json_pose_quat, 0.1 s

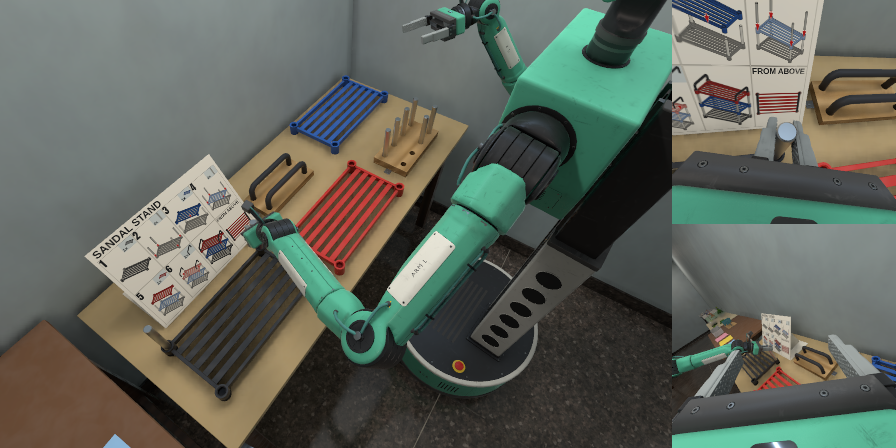R 517 -138 501, 50 86 -15, 82 -52 -24, 110. L 617 474 142, 76 -12 -64, -15 -99 1, 19. Base. Camera 9 816 1074, 37 -44 -82, -77 -64 0
{"right": {"position": [0.517, -0.138, 0.501], "rotation": [0.393, -0.698, -0.295, -0.522], "gripper": 0.110}, "left": {"position": [0.617, 0.474, 0.142], "rotation": [0.034, 0.903, -0.064, 0.424], "gripper": 0.019}, "base": [0.000, 0.000, 0.000]}

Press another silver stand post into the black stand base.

{"right": {"position": [0.517, -0.138, 0.500], "rotation": [0.393, -0.697, -0.295, -0.522]}, "left": {"position": [0.617, 0.474, 0.140], "rotation": [0.032, 0.903, -0.065, 0.422], "gripper": 0.050}}
